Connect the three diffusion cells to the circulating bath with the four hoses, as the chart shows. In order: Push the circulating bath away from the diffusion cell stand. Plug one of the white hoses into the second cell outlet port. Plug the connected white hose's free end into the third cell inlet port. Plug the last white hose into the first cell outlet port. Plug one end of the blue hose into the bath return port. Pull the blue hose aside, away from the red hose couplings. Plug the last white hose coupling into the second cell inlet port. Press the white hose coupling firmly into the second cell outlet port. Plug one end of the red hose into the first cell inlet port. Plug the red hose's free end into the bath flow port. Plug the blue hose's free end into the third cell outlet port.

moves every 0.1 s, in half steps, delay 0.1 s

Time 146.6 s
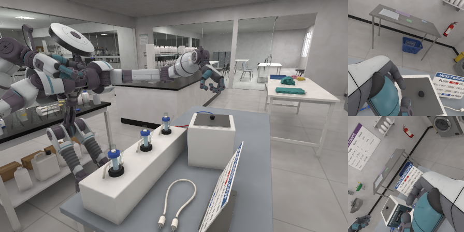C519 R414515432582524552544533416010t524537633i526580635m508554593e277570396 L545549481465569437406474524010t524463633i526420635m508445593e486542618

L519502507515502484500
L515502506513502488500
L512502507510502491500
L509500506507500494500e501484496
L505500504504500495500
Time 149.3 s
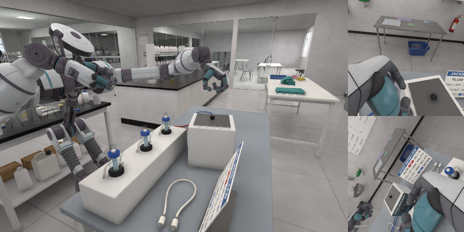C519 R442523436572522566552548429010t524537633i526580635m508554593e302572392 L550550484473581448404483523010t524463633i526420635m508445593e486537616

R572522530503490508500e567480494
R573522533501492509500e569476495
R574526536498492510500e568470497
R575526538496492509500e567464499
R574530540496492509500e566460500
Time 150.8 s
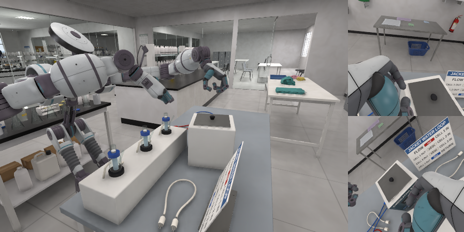C519 R494549461548553570549551429009t524537633i526580635m508554593e352537396 L550550484473581448404483523010t524463633i526420635m508445593e486536616

R540530490479504511500e540430524 Le501510498
R540516481479504509500e534420528
R534520475477506508500e532426528 Le502498501
R530514467477506508500e524434527
R528500462476506506500e521426530
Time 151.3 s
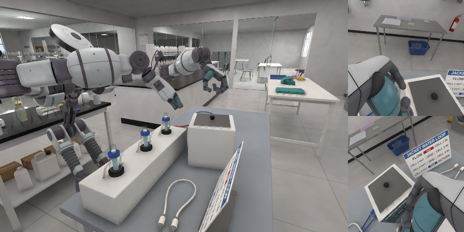C519 R506555455545570556542539418009t524537633i526580635m508554593e363514404 L550549484473581447404483523010t524463633i526420635m508445593e486536616

R521508459478506506500e521438530
R521500457479508505500e516440530
R520492454480508503500e512442529
R514490454480508503500e511446528
R510486452481508503500e509450527
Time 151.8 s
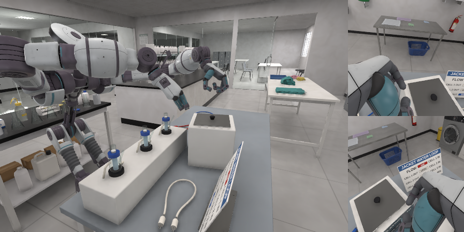C519 R511555442545580540536524410009t524537633i526580635m508554593e367499411 L550550484473581448404483523010t524463633i526420635m508445593e486537616

R509486456484508502500e507454526
R508482458485506500500e506458524
R506482462485506500500e503464520
R505482465487506501500e503470519
R502486473491504501500e502474516
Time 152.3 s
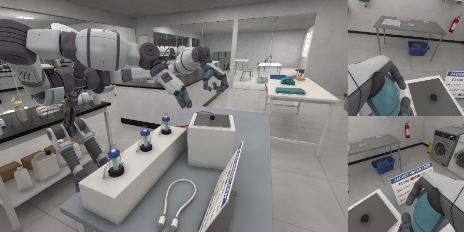C519 R512551432546585527531514406009t524537633i526580635m508554593e367491416 L550550484473581448404483523010t524463633i526420635m508445593e486537616

R501488477493504502500e499478513
R500490483494504500500e500484511
R502494490496502500500
hold
R501498498
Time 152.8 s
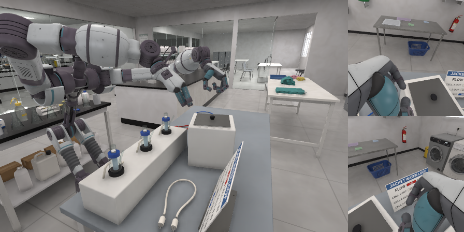C519 R513549427546586522528509405009t524537633i526580635m508554593e368486419 L550550484473581448404483523010t524463633i526420635m508445593e486537615

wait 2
R500504500 L500504500
R501524503e503522488 L498524499
R501546503e506542479 L498548499
R503570503e510546480 L496574499
R505584504 L494588498
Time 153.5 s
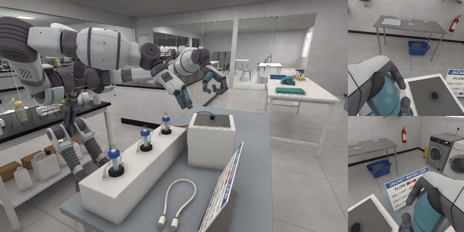C519 R513555427545586522528509405009t524537633i526580635m508554593e369493416 L550556484473581448404483523010t524463633i526420635m508445593e486540617

R504590506 L494594498
R502590507 L494594500
R503590508 L496594500
R503590510e522534500 L497594501
R504590512 L500594500
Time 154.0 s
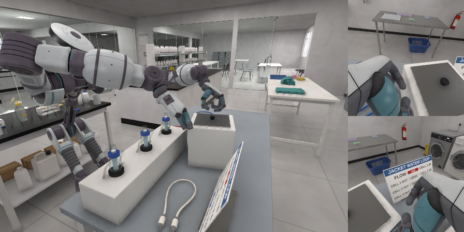C519 R514578429545586522529509405010t524537633i526580635m508554593e374502414 L548580483473581448404483523010t524463633i526420635m508445593e485551620

R504598512 L500594500
R511602511 L503596497
R510576508 L503586497
R501556509e517524505 L500562500
R500540506 L497544501
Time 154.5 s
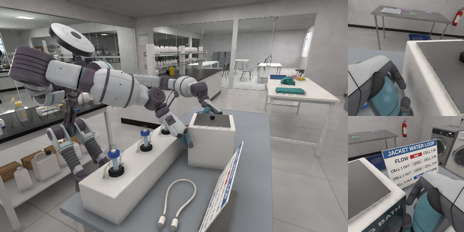C519 R515600432545587522529509405011t523536633i526580635m508554593e379512415 L548604483472581448404482523010t524463633i526420635m508445593e484560621

R502530505t502501500 L499534497
R504526506t501501500 L498530493e500504494
R510522508 L498518484
R518516509 L497510480
R528510507t502501500 L504506474
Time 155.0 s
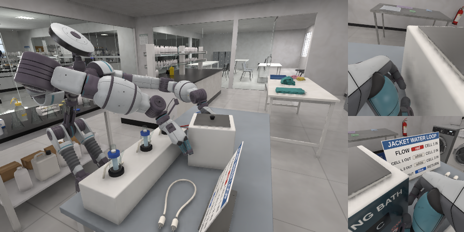C519 R515607434545586522529509405010t522536633i526580635m508554593e382516416 L547611481473581447404483523010t524463633i526420635m508445593e484562618

R539504500 L514504471
R547504495t506501500 L525500469
R556506490t508503500i501495499m500500498 L533502466i499498502
R561510487t511507499i502490497m500499496 L537504465i499496503
R564512484501502498500t514512497i503486494 L537506465
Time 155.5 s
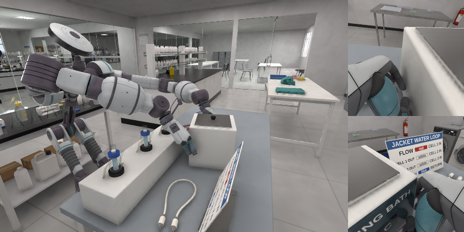C519 R520606433545587522529509405013t511535632i525583636m508554592e386518419 L552610478473581447404483522008t524463633i527424633m508445593e485563612

R567512488t515515495i503483492m500500496 L538508463i499493504
R568512492t515515496m500500496 L538508463i498492505
R567512494t516515496m500500496 L537508465i498491505
R568512497t516516496i503483492m500500496 L537508465i498489506
R569512499e544514541 L537508465i498488506
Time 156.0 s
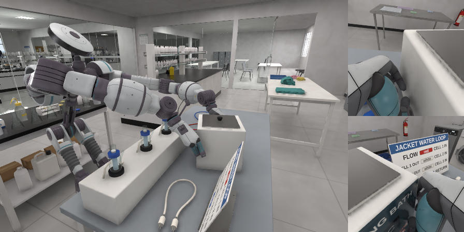C519 R528606429546586522528509405012t508535631i525583636m508553586e390521421 L560610475474581447404483522007t524463633i527425632m508445593e485563605

R570512502m500500496e547516544 L539508466
R569512504m500500496 L538510468i497487506
R569512506 L538510468
R568512507m500501498 L537510467i497487506
R567512509 L536510469i497487506
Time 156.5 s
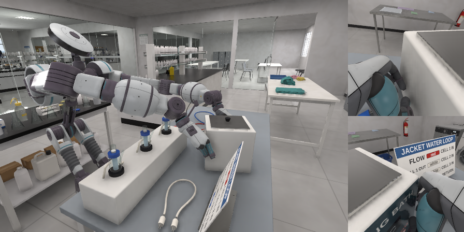C519 R537606425546586521528509404011t507536630i525583636m508554581e397525427 L569610473474581447404483522009t524463633i526423634m508445593e486563596

R564512512t518514497m500502499 L531510469i497486506
R557512514 L524512471
L515512474
R538512519 Li498487506
hold
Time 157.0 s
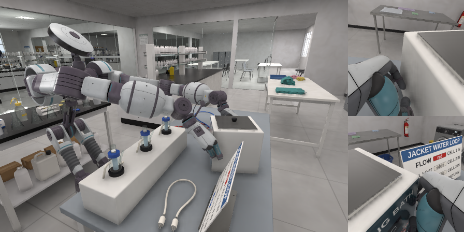C519 R544606423546586521528509404012t507537630i525583636m508556579e402529432 L576610471474581447404484522010t524463633i526420635m508445593e486563588

Li498488506
R530512523t518512498i503483493m500500499 L501514477
R528512526 L506514474i498490505
R528512533i503484493 L514514471501504503500i498491505
R528512537 L517514468i498491505
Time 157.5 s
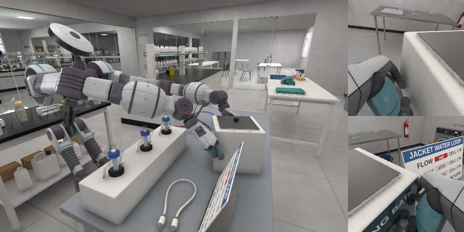C519 R545606423546586521528508404011t508538630i525583636m508556578e402529432 L577610471475581447404484521011t524463633i526418636m508445593e486562587

R529512541 L518514466i498490505
R528512543 L518512464
R529512546t516512497i503480492 L519510462
R529512546t516513496i504477491 L517508462
R531512547t516514495i504476490 L514508460
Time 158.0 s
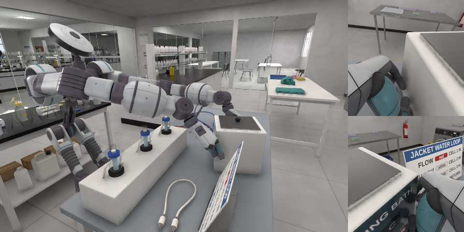C519 R546606425547586519526507404011t509540631i525587636m508556578e403529434 L583610469474581447404483521009t524463633i526422635m508445593e484561576

R530512544t516515494i505474489 L506508464
Li498487505
Li498488505
Rt515516493
R523510535t512516493 L493510474t501501501
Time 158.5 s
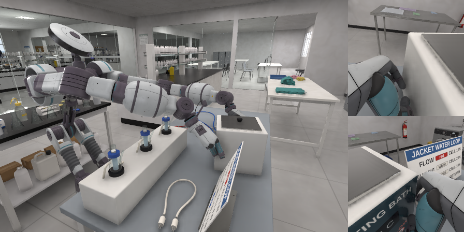C519 R546606426547586519526507404011t511540631i525587636m508556578e404529434 L586610468475581447404483521010t524462633i526418635m508445593e484561573

R507508520t511511496i503480493m500499504 L488506497t501500500i500500501m500500499
R488504502t508500500i501490497m500498509 L483498526t501497499i501506498m500501497
R470484484t506492502i500499499m500500510 L485466539t501493498i502513495m500501496
R457458472t506489503i499504500m500501509 L489424543t501489496i502514494m500500496
R461426474t506491502m500500507 L484392530t501493498i501508497m501500496
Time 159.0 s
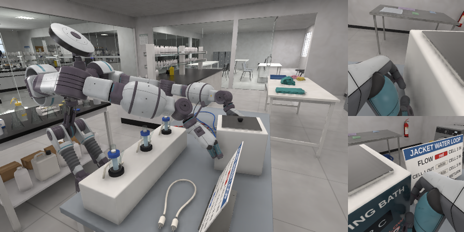C519 R544606425546586521528508404007t519539631i526579634m508554586e400527430 L584609472473581447404483522006t524460632i526421634m508446590e486561583

R471408482t505496501e471442482 L481388516t500507503i499495503m500500503
R482404491t502499500i500501500e474444490 L484390507
R486406492e473446492 L486396507t499509503
R482412491 L476400508m500499502
R478404489 L463396507i500499500
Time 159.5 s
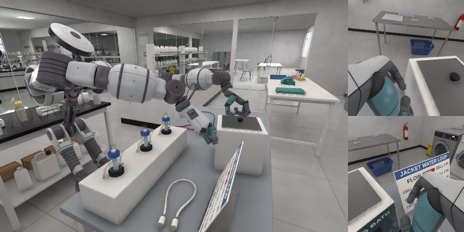C519 R536582421546586521528509404019t524531633i525586635m508554593e390510424 L579578477473581448404483523008t524462633i526421635m508446592e488546594

R469408486 L454398508m500500501
R468408488 L453400505
R471416486 L457406505
R475428486 L463418507
R482446491 L471434503e496466516
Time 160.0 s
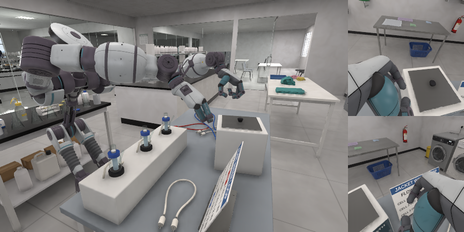C519 R529560418547586521528508404019t524531633i525586635m508554593e382502421 L569554479474581447404483522010t524463633i526420635m508446593e488538600

R488460493 L480452503e496472511
R494480498 L488476502
hold
hold
hold
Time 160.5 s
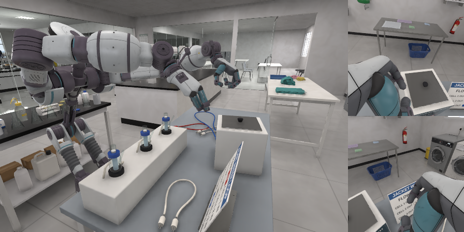C519 R526551416546586521528509404019t524531633i525586635m508554593e379497420 L563544480473581448404483523010t524463633i526420635m508446593e487532602

R501500498
hold
R498498499
L500498500
hold
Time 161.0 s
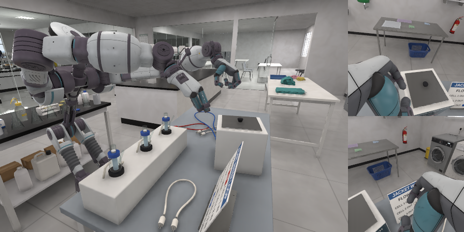C519 R526551416546586521528509404019t524531633i525586635m508554593e379497420 L564544479473581448404483523010t524463633i526420635m508446593e487532602

hold
R498500499
hold
hold
B501497501
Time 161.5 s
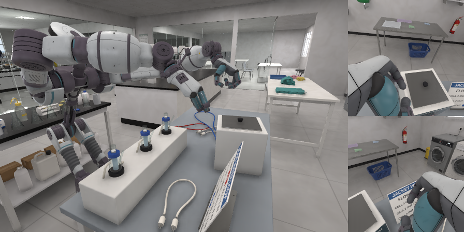C519 R526551416546586521528509404019t524531633i525586635m508554593e378497420 L564544479473581448404483523010t524463633i526420635m508446593e487532602

L500500500 B501494502
B502490504
B503487505
B504484506
B504482507
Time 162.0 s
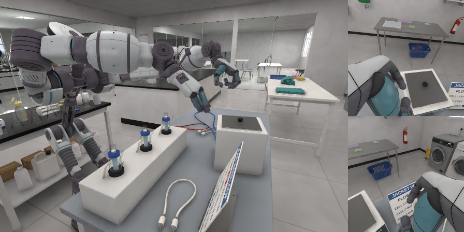C519 R526551415546586522529509405019t524531633i525586635m508554593e379497417 L563544478473581447404483522010t524463633i526420635m508446593e485532600

B505479509
B506476510
B506473511
B507471511
B507469512
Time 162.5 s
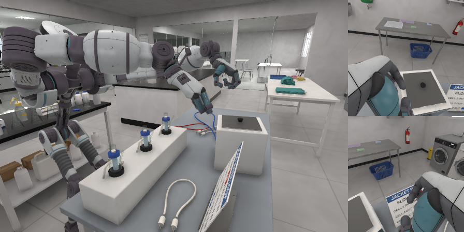C519 R527551410545586523532509406019t524531633i525586635m508554593e379497408 L562544475475581446403483519010t524463633i526420635m508446593e480532594

B508467513
B508465514
B509463515
B509462515
B509461515
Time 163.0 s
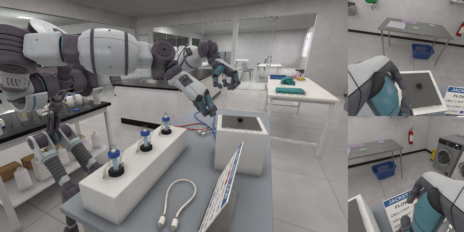C519 R529551403544586526537509408019t524531633i525586635m508554593e382497390 L560544469478581445402483513010t524463633i526420635m508446593e471532583

B509460516
B510459516
B510459516
B510459516
B510459516
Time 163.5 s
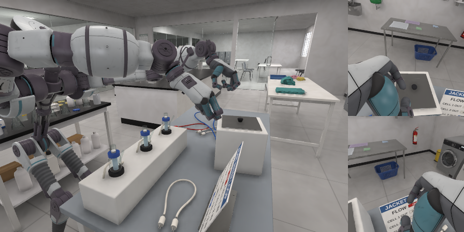C519 R530551395543586528542509410019t524531633i525586635m508554593e384497377 L558544463481581444402483508010t524463633i526420635m508446593e464532573

B510460516
B509461516
B509461516
B509462515
B509464514
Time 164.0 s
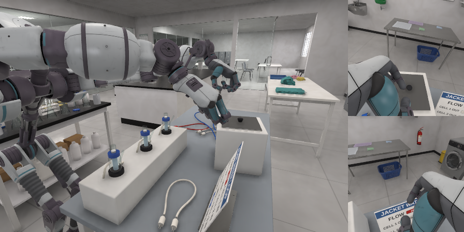C519 R533551386541586531548509413019t524531633i525586635m508554593e388497357 L557544456485581443402483502010t524463633i526420635m508446593e455532559

B508466513
B507467513
R501500503 B507469513
B507472512
B506474510
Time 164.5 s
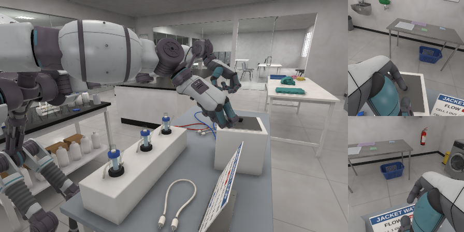C519 R536551380539586533552509415019t524531633i525586635m508554593e392497344 L556544450487581442402483497010t524463633i526420635m508446593e450532549

B505477509
B505480508
B504483507
B503485505
B503488504
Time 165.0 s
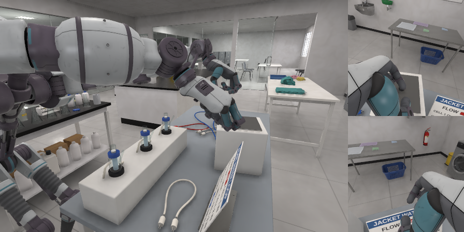C519 R537551376538586534554509416019t524531633i525586635m508554593e395497338 L555544447489581442402483495010t524463633i526420635m508446593e447532543

B502492503
B501495502
hold
hold
hold
